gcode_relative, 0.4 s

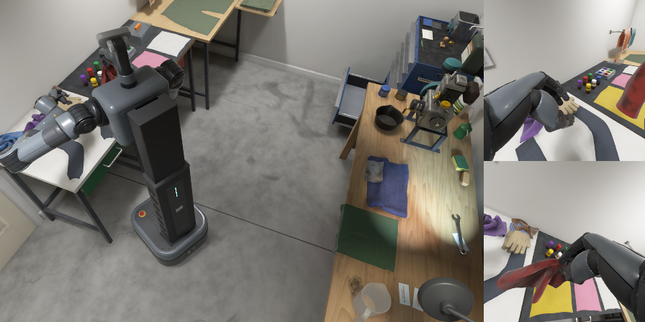R 536 -113 353, 12 2 -99, 99 8 12, 0, tips 16 46 120, 25 59 124, 6 60 124, -13 55 121. L 522 157 272, 15 -56 -81, -98 -1 -17, 30, tips 17 -23 123, 26 -70 125, 6 -70 125, -15 -70 121. Base. Camera -993 438 1531, 39 -45 -80, -69 -72 6

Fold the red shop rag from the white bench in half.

T1 G91 G1 X0.0 Y-0.9 Z-0.3
T2 G91 G1 X0.0 Y0.0 Z0.0 A0.0 B0.0 C0.0 S30.6
M100 (base) 0.0 0.0 -12.5
